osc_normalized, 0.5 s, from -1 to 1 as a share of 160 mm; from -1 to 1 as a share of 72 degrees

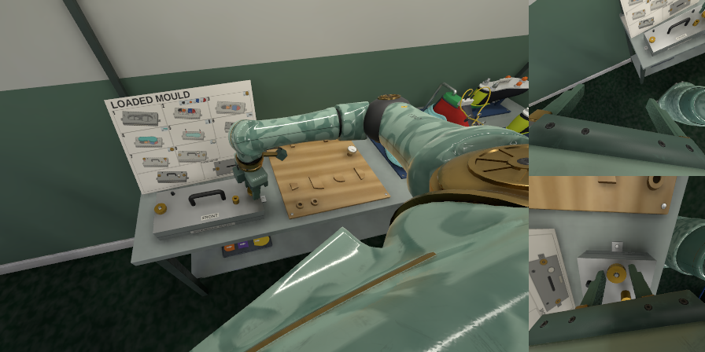R 421 -233 61, 0 0 -100, -99 15 0, 41. L 365 324 399, 53 -20 -83, -77 -53 -36, 110. Base. Head -37 52. Camera 108 -45 592, 49 -37 -79, -60 -80 0

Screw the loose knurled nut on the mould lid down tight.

[-0.002, 0.005, 0.000, -0.001, 0.000, 0.812, 0.25, 0.000, 0.000, 0.000, 0.000, 0.000, 0.000, -1.00, 0.000, 0.000, 0.000, 0.000, 0.000]
